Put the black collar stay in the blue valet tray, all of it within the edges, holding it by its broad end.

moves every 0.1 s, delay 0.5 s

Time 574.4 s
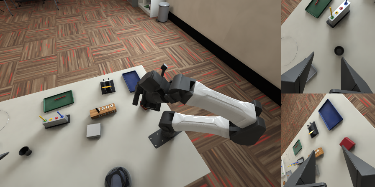C551 R500624355459577549589545502075 L360635289505582556579532447075

hold
R493498501497501504500
R483496501492504510500
R469497502484507516500
R455499502475511523500
R444499501469513528500
R437499498464515531493
R434498495461516532500
R432496492459517532493
R431494491457517530500
R431493489455517528494
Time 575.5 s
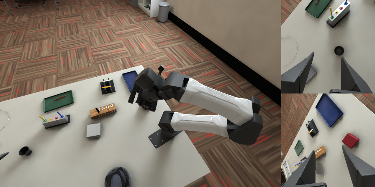C551 R495627355458581541586550489075 L360635289505582556579532447075

R432492488453516525500
R432490486452516523493
R433490484451514520500
R435492481451513517494
R443496478453511514500
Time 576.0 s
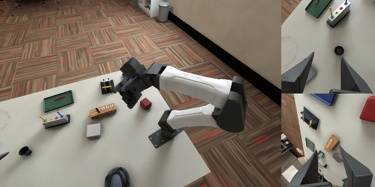C551 R478631354444581517567557453062 L360635289505582556579532447075

R452502476457509510500
R464508478466507507500
R474513482478505505500
R482513487487503503500
R489512491493502502500
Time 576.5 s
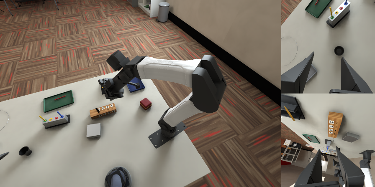C551 R455633349429569485545528415043 L360635289505582556579532447075

R493510492
hold
hold
R494510492496499500500
R490518487494498500490
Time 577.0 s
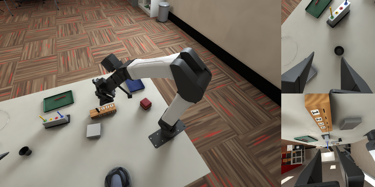C551 R446637343424558471537502407043 L360635289505582556579532447075

R486526484494498499500
R484532484494499499489
R485531488496500499500
R487526494
R490519498500502501500
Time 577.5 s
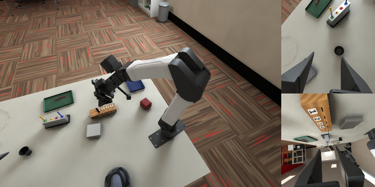C551 R444638343423556471536501407041 L360635289505582556579532447075

hold
hold
hold
R498508500500501499478
hold
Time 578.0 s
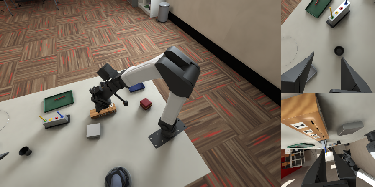C551 R440647338425556466538495408022 L360635289505582556579532447075

R500509499500501498500
hold
hold
R500505498
R500498499
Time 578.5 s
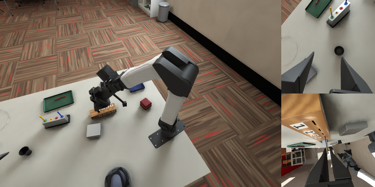C551 R439647339423555468537497407001 L360635289505582556579532447075

R500489498
R500478497
R500469497
R500463497
R500465498
hold
R503486497
hold
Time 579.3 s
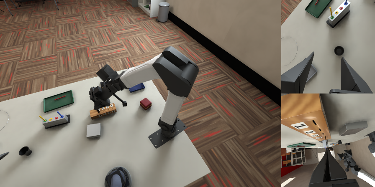C551 R439647339424556468536496407000 L360635289505582556579532447075

hold
R504489506504501500500
R510485518511503501500
R517481532518503500500
R524477542525504500500
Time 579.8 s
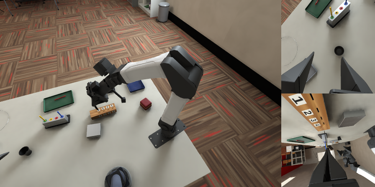C551 R438639339423556468537497407000 L360635289505582556579532447075

R530477551529504498500
R533479552531503496500
R535483551531501493500
R536487550531501491500
R537490549531500489500
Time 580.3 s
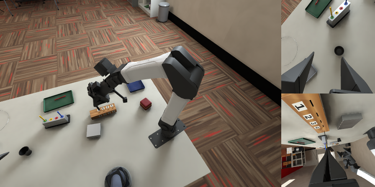C551 R440639339425558469536497407000 L360635289505582556579532447075

R538493547531499487500
R539497547530498485500
R540502547528498483500
R541509548527497481500
R541516548525497479500
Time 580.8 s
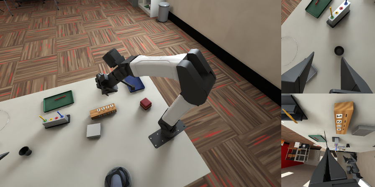C551 R450634357425566493532526409000 L360635289505582556579532447075

R540520548524496478500
R539523548524496478500
R537525549523495477500
R535524550523495477500
R533523549522494476500
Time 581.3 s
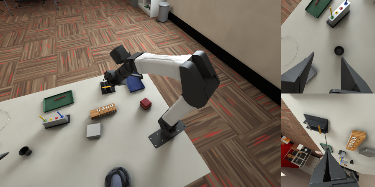C551 R462635372436575515537547420000 L360635289505582556579532447075

R531526546521494475500
R526529538517494478500
R519532528513495483500
R512526520
R507517514
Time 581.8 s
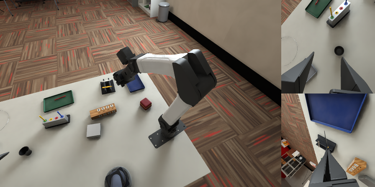C551 R475641388453582532551555434000 L360635289505582556579532447075

hold
hold
R503504506
R504512500502499497500
R504520496501499495500
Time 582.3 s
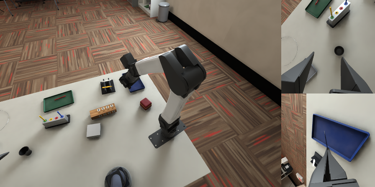C551 R483651398470585543567551446000 L360635289505582556579532447075

R504527494501499494500
R503529495501499494500
R501526498
R499519501
R498512503
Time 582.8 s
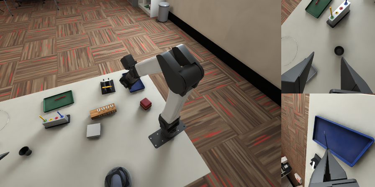C551 R482651401469583546568553449000 L360635289505582556579532447075

hold
hold
hold
R500506499501499498510
R500507499501499498508
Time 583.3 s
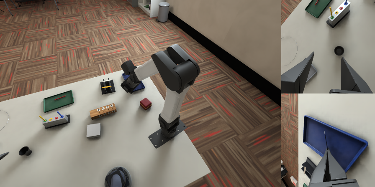C551 R484660398473585545570549448000 L360635289505582556579532447075

R501506498
R501498497
R503489495500499497500
R506480491501499498500
R510470487503499499534
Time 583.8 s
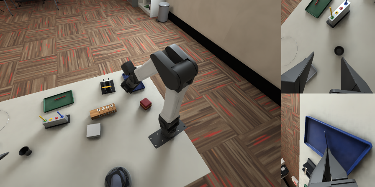C551 R483660400473584547570551449010 L360635289505582556579532447075

R511456487508499502500
R511452486510499503540
R512462483509499502540
R512476482506500500527
R510490485503500498500
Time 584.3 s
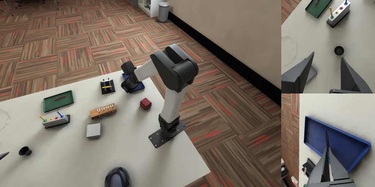C551 R484660399473585546570550449006 L360635289505582556579532447075

R509500488
hold
hold
hold
hold
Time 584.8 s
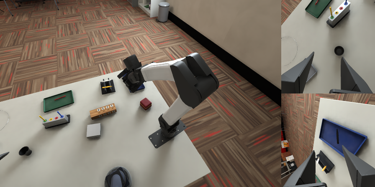C551 R485642397466575557565562457075 L360635289505582556579532447075

hold
hold
hold
hold
hold
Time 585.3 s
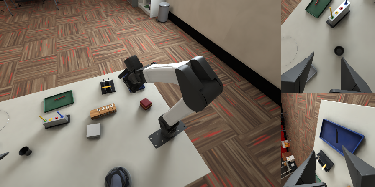C551 R486641395467575558566562457075 L360635289505582556579532447075

hold
hold
hold
hold
hold
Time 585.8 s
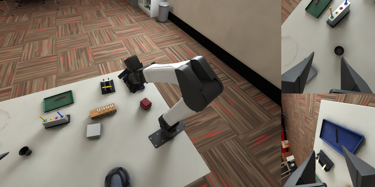C551 R486641395467575558566562457075 L360635289505582556579532447075

hold
hold
hold
hold
hold
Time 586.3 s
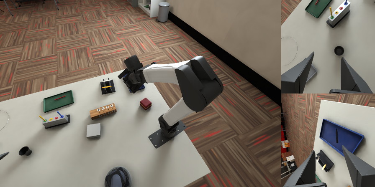C551 R486641395467575558566562457075 L360635289505582556579532447075

done
